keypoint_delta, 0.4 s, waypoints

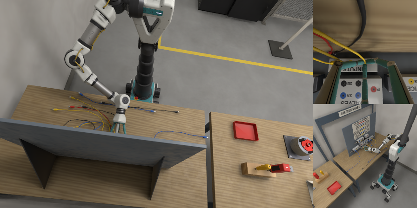R -106 1116 243, -8 35 -93, 85 -47 -25, 3, tips 0 -8 198, 8 4 197, -5 3 194. Base. Camera 1964, 12 89 44, 99 -13 0

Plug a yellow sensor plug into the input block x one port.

R497498481496501501503497499t500514495i483491492m514492495 B500500500
